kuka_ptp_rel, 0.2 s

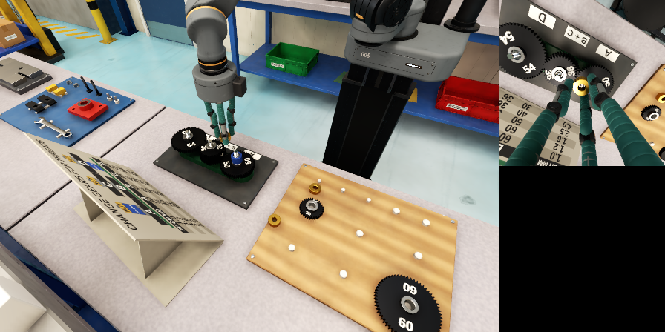R joints 5 30 45 91 -13 51 -122, 558 -250 956, 0 0 -100, -96 27 0, 30. Torso joints 840. Base. Camera 947 140 1436, -52 -41 -75, -58 81 -5

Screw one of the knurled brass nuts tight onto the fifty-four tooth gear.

PTP_REL {A1 7.32, A2 -5.38, A3 4.91, A4 -10.62, A5 -2.02, A6 6.86, A7 -11.35}
GRIP(21.8)
